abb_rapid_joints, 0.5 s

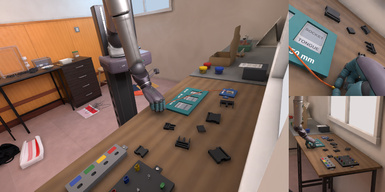R joints 17 53 11 133 -6 -40 -16, 415 8 -3, -1 0 -100, 99 15 -1, 0, tips 18 36 106, 19 53 108, 7 44 73, -10 40 65, -21 39 59. Torso joints 703. Base. Camera 927 -310 404, -80 39 -46, 50 86 -13
MoveAbsJ [17.0,52.9,11.1,132.8,-5.7,-39.8,-16.1], vmax, fine, tool0;
g_MoveTo 0.0;
Set_thumb [17.9,36.3,105.8];
Set_index [19.1,52.7,107.6];
Set_middle [6.6,43.5,73.2];
Set_ring [-9.8,40.4,65.3];
Set_little [-21.3,39.1,59.1];
Set_torso [702.8];
Set_base [0.0,0.0,0.0];

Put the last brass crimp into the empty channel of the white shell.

MoveAbsJ [14.0,47.1,13.4,133.5,-6.0,-34.3,-16.9], vmax, fine, tool0;
g_MoveTo 0.4;
Set_thumb [18.0,42.3,102.7];
Set_index [20.1,46.7,104.5];
Set_middle [6.7,43.6,67.3];
Set_ring [-9.7,40.0,60.2];
Set_little [-20.2,40.1,54.3];
Set_base [0.0,-0.2,0.0];
